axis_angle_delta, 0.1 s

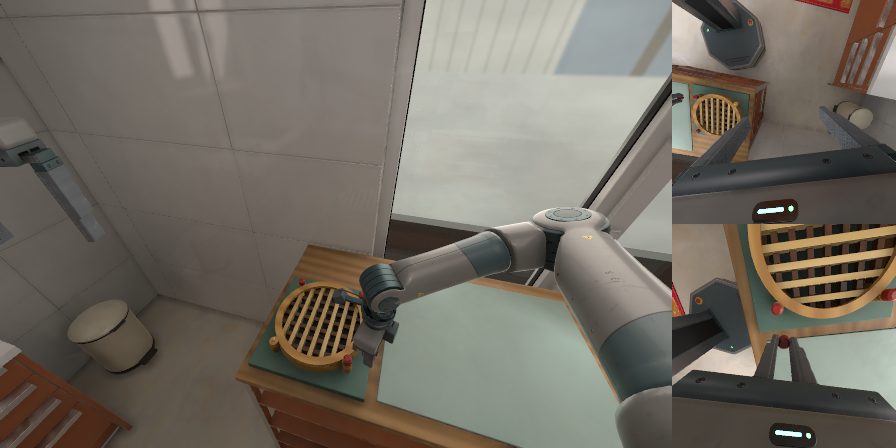R 435 -113 114, 0 -1 -100, 82 -57 0, 21. L 475 426 499, 0 0 -100, 0 100 0, 128. Base. Camera 143 -5 739, 80 -6 -59, -7 -100 0

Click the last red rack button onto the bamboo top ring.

right position: 2.2 7.3 0.8; rotation: 0.89 -0.45 0.00 0.4; gripper: 0.0
left position: 0.0 0.0 0.0
base: 0.0 0.0 0.0
